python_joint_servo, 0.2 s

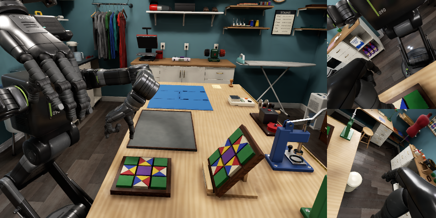R joints 126 45 -76 55 -99 97 -171, 556 -398 417, 0 0 -100, 100 0 0, 96, tips 15 -12 123, 21 106 124, 4 106 125, -13 107 122, -28 104 102. L joints 104 3 -91 63 136 -99 -94, 419 -57 157, 0 0 -100, 93 37 0, 51, tips 15 -2 124, 15 -92 126, 7 -43 74, -10 -40 66, -21 -39 59. Torso joints 269. Camera 854 -631 540, -38 85 -36, 91 41 2
right.servo_j([2.203, 0.783, -1.322, 0.964, -1.729, 1.699, -2.977])
right.gripper.move(0.096)
right.move_thumb(0.015, -0.012, 0.123)
right.move_index(0.021, 0.106, 0.124)
right.move_middle(0.004, 0.106, 0.125)
right.move_ring(-0.013, 0.107, 0.122)
right.move_little(-0.028, 0.104, 0.102)
left.servo_j([1.809, 0.054, -1.582, 1.092, 2.376, -1.722, -1.641])
left.gripper.move(0.051)
left.move_thumb(0.015, -0.002, 0.124)
left.move_index(0.015, -0.092, 0.126)
left.move_middle(0.007, -0.043, 0.074)
left.move_ring(-0.010, -0.040, 0.066)
left.move_little(-0.021, -0.039, 0.059)
torso.move(0.269)

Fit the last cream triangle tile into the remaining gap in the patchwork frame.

finish()
